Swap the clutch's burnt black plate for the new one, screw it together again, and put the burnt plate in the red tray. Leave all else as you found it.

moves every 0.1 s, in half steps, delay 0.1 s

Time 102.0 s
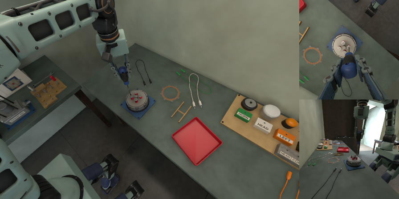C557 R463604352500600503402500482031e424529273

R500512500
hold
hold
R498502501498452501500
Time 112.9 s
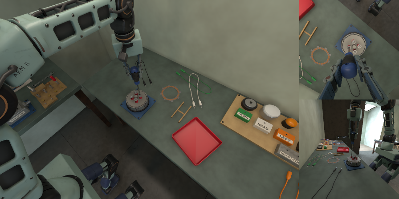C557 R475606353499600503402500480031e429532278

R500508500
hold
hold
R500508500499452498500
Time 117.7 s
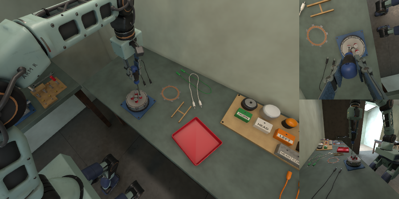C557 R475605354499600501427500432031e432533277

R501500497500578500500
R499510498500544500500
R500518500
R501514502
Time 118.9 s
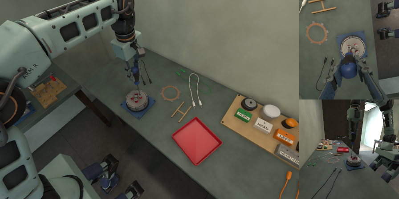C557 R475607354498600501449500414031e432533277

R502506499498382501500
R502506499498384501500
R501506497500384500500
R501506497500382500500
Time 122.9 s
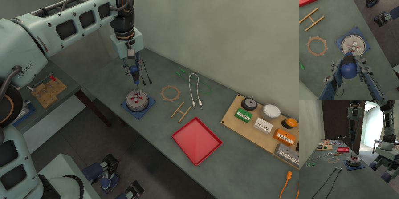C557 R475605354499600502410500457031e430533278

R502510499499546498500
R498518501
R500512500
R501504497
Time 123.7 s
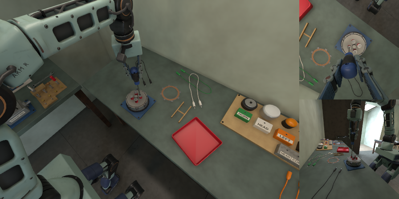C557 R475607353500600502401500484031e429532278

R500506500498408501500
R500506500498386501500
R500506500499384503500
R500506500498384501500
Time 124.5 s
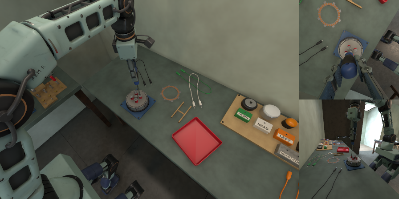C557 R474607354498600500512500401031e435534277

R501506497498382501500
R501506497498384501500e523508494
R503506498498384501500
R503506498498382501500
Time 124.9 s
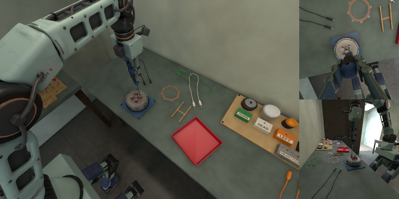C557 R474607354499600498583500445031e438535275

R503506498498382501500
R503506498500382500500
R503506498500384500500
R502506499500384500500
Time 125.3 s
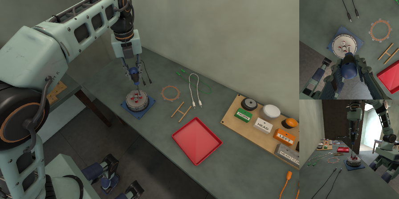C557 R474607353501600498596500528031e442535274

R502506499500382500500
R502506499500384500500
R504506499500382500500e527510486
R504506499498382501500
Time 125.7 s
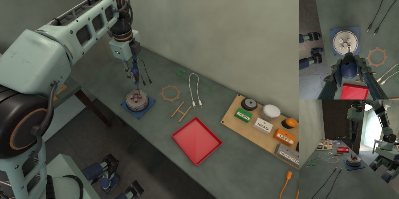C557 R474607353502600499541500591031e445536271

R504504499498390501500
R502496499500432500500
R502490499500482500500
R501488497499544498500
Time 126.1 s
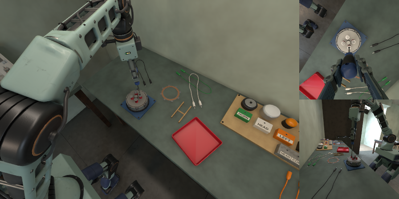C557 R475606353502600501480500598031e449538269

R497494499499594498500
R497498502499614498500
R500498500499618498500
R500498500500620500500
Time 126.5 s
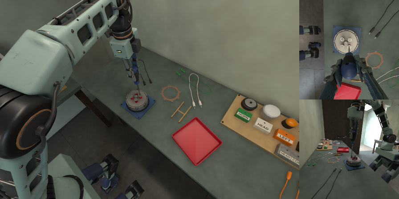C557 R475605353502600498547500588031e446536271

R498498501500618500500
R498500501499618498500
R498500501499620498500e491498508
R498500501499618498500
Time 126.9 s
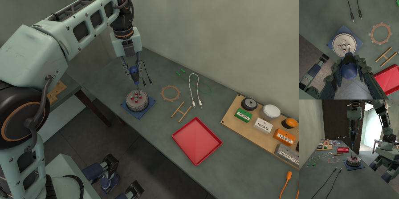C557 R474605353501600497598500518031e442536274

R500500500500618500500
R499498503502618499500
R501498502501618497500
R500500500499618498500
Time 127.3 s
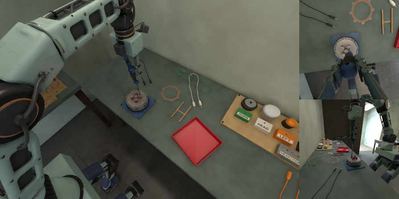C557 R474605354499600498576500435031e439535275

R500500500500620500500
R500498500500620500500
R500498500499620498500
R501500502499620498500
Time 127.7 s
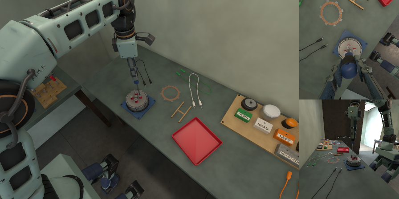C557 R475605353498600500496500400031e435534276

R501500502500618500500
R502498499500620500500
R502498499499616498500
R500498500499598498500e489496498
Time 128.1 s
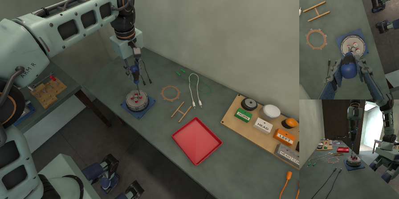C557 R475605354498600502420500440031e431533277

R500502500499578498500
R500510500500544500500
R500516500500516500500
R502512499
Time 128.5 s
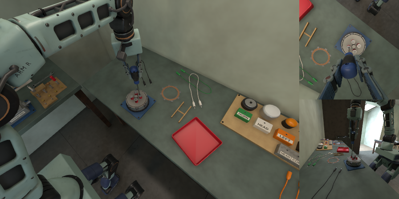C557 R475606354500600502401500484031e430532278

hold
hold
R500504500500452500500
R498506501500404500500
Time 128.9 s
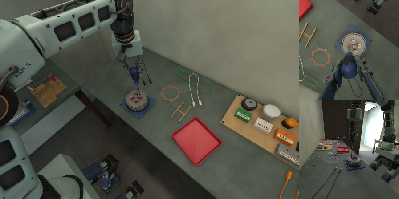C557 R475607354500600502402500480031e429532277

R500506500498386501500
R500506500498382501500
R500506500499384503500
R500506500499384503500
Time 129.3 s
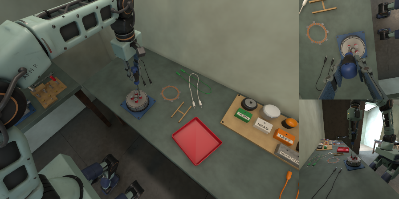C557 R475607354498600501450500414031e432533277

R499506498498382501500
R499506498500382500500
R501506497499384503500e523508494
R502506499499384503500
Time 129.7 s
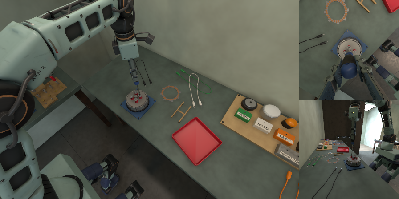C557 R474607354498600499534500406031e435534276

R502506499498384501500
R501506497498384501500
R501506497498384501500
R501506497498384501500
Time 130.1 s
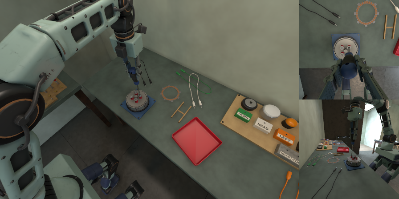C557 R474606354499600498593500464031e439535275

R502506499498384501500
R503506498498386501500e524506488
R503504498498382501500
R503504498498384501500
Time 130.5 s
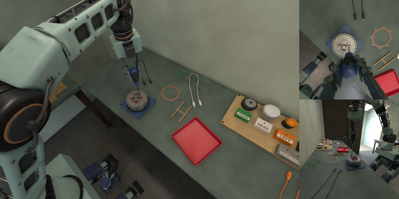C557 R474606353501600498592500539031e443536273

R503504498500384500500
R503504498500382500500
R503504498498384501500
R503504501498390501500
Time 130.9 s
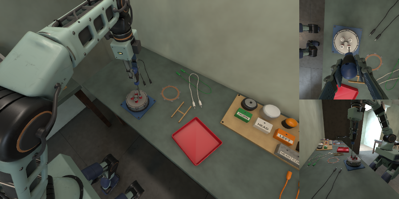C557 R474606353503600500520500598031e446536270

R502496499500432500500
R502490499500484500500
R499488498499544498500
R498494501499592498500e486498512
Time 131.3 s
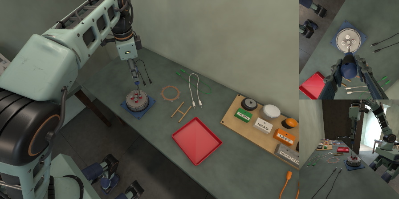C557 R475605353503600500486500599031e449537269

R498498501499614498500
R500500500500620500500
R497498499500620500500
R498498501499618498500
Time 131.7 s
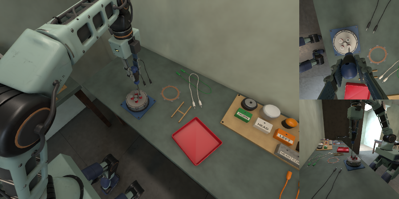C557 R475605353502600498565500576031e445536272

R500498500499620498500
R500500500500620500500
R500500500500620500500
R499498503499620498500
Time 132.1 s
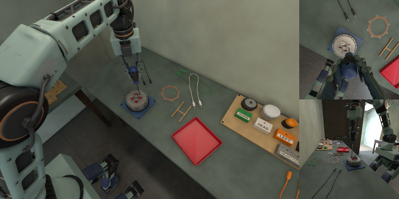C557 R474605353500600497600500496031e441535274

R499498503499618498500
R498498501499620498500e490496502
R500500500500618500500
R501500502500618500500
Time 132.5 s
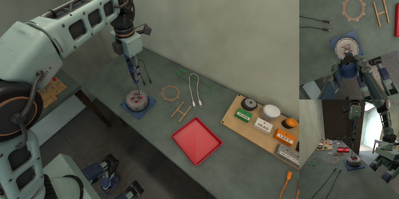C557 R474604354498600498568499426031e438535276

R501500502499618498500
R500498500499620498500
R500498500501620497500
R502498499501618497500
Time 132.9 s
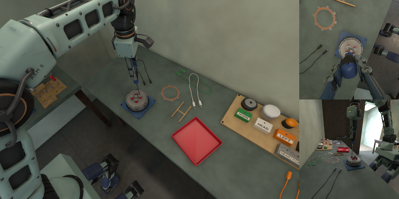C557 R474604354497600500475500403031e435534277

R500500500499620498500
R500500500500616500500
R502500499500600500500
R502500499499578498500
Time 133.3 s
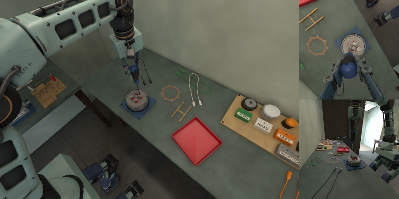C557 R475605354499600502414500449031e430532277

R500508500499544498500
R498516501
R500512500500502500500
hold
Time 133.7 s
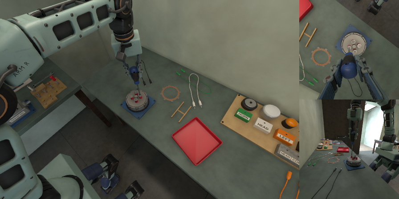C557 R475606354500600502401501484031e429532278

hold
R500504500500452500500
R500506500501404502500e523504494
R500506500499386503500
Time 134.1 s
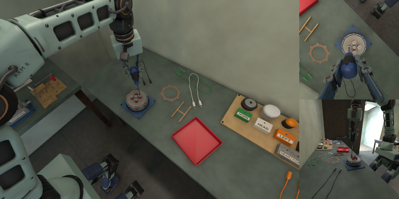C557 R475606354500600502408501461031e429532278

R500506500499384503500
R500506500498382501500
R499506498498384501500
R499506498498386501500
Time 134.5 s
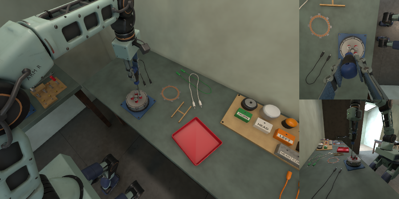C557 R474606354498600501460500408031e434533277

R499506498498386501500
R502506499498384501500
R502506499499384503500
R501506497498384501500
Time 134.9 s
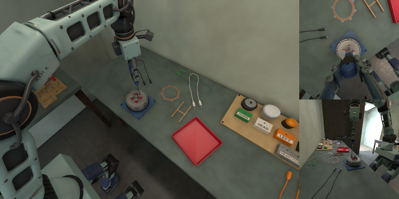C557 R474606354499600499553500415031e437534276

R501506497498384501500e521506492
R502506499498384501500
R503506498498384501500
R502506499498386501500
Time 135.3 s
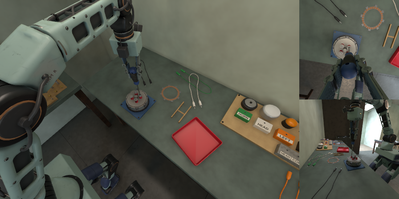C557 R474606354500600498599500486031e440535275

R502506499498384501500
R502506499498382501500
R503506498498384501500
R503506498500384500500e524508486
